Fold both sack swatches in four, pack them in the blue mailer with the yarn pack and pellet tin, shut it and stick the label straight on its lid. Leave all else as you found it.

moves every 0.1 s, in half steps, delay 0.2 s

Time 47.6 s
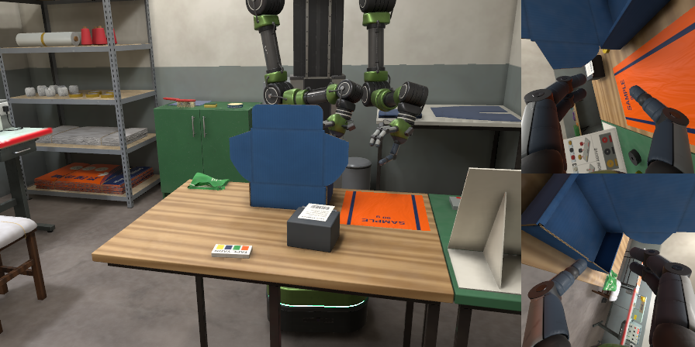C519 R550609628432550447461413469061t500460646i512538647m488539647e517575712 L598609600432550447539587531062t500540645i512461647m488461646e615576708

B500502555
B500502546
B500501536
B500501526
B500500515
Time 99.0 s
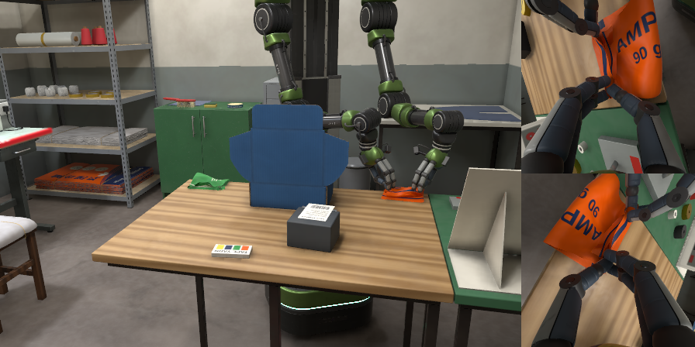C519 R606642608544579456533441426000t500498645i512502648m488504647e532590686 L630642602446579471553559561000t500506646i512495648m488496647e630585691

R500502497t500501498i500498498m500498499
R501494496t500488500i500511499m500509500
R503490494t500495500i500503499m500502500
R502488491t500488501i500511500m500510501
R502486491t500488500i500511500m500511500
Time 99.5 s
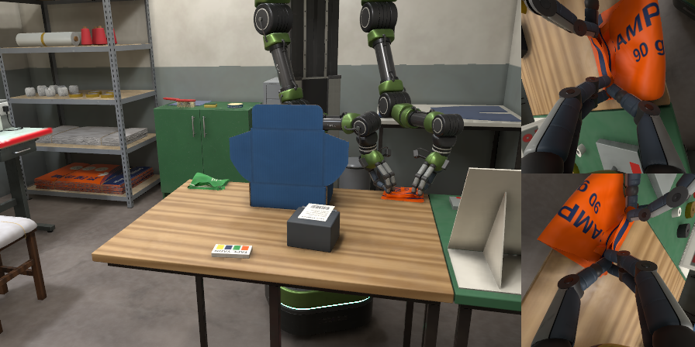C519 R606644607544579456533441426000t500496645i512504647m488505646e532590685 L630644601446579471553559561000t500506646i512495648m488496647e630585691

R501482493
R501474496t500494500i500507500m500507500
R501466501
R500460508
R499460516
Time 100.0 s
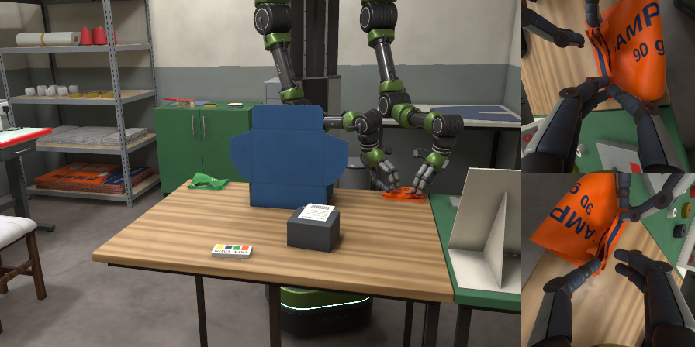C519 R607640606544579456533441426021t500480645i512518646m488518646e533589684 L630644601446579471553559561000t500506646i512495648m488496647e630585691

R500466521
R499478518
R499488513
hold
hold
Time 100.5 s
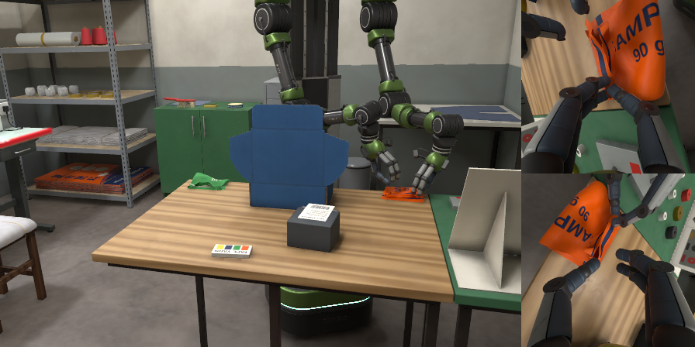C519 R607634608544579456532441426022t500480646i512519647m488519647e532589685 L630644601446579471553559561000t500506646i512495648m488496647e630585691

hold
hold
hold
hold
L497498500
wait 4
R503498506497500497500t500492500i500508500m500508500
